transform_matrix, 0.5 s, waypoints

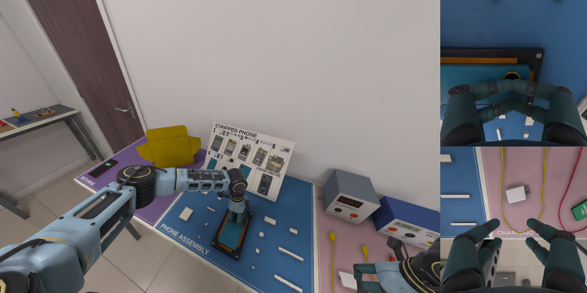R 301 -340 130, 0 0 -100, -20 -98 0, 42, tips 19 -29 131, 19 29 131, -19 29 131, -19 -29 131. L 472 21 20, -2 -14 -99, 98 -20 1, 0, tips 18 3 106, 19 -7 105, -19 -5 108, -19 5 108. Base. Camera 134 20 648, 77 20 -60, 25 -97 0
right matrix: 0.980 -0.197 0.001 0.301 -0.197 -0.980 0.003 -0.340 0.000 -0.003 -1.000 0.130; gripper: 0.042; thumb: 0.019 -0.029 0.131; index: 0.019 0.029 0.131; middle: -0.019 0.029 0.131; ring: -0.019 -0.029 0.131
left matrix: 0.203 0.979 -0.021 0.472 0.969 -0.204 -0.141 0.021 -0.142 0.008 -0.990 0.020; gripper: 0.000; thumb: 0.018 0.003 0.106; index: 0.019 -0.007 0.105; middle: -0.019 -0.005 0.108; ring: -0.019 0.005 0.108
base: 0.000 0.000 0.000

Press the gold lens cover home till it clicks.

right matrix: 0.980 -0.197 -0.008 0.302 -0.197 -0.980 0.000 -0.340 -0.008 0.002 -1.000 0.130
left matrix: 0.201 0.979 -0.035 0.473 0.965 -0.204 -0.166 0.020 -0.170 -0.001 -0.986 0.019; thumb: 0.018 0.002 0.105; index: 0.019 0.000 0.102; middle: -0.019 0.002 0.102; ring: -0.019 -0.001 0.102
